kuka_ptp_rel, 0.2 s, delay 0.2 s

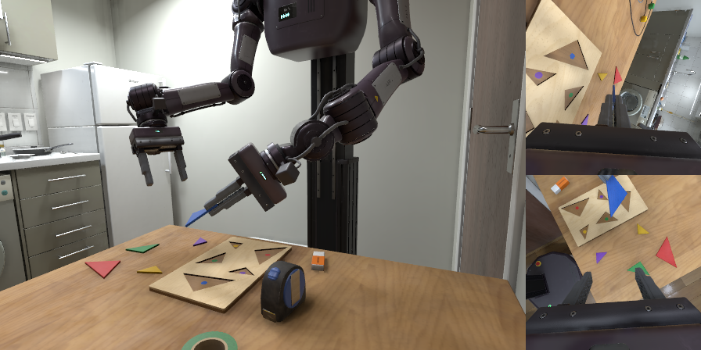R joints 19 -7 20 65 -63 -74 150, 537 -121 150, 11 44 -89, 97 -26 -1, 70. L joints 20 14 -16 51 -45 -4 90, 591 85 122, 50 -68 -55, 37 -41 84, 3. Torso joints 945. Camera 962 473 258, -79 -59 -15, -59 80 -3

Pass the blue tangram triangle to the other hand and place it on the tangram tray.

L: PTP_REL {A1 -0.71, A2 -1.76, A3 0.73, A4 0.29, A5 6.74, A6 -4.56, A7 1.82}
L: GRIP(0.0)
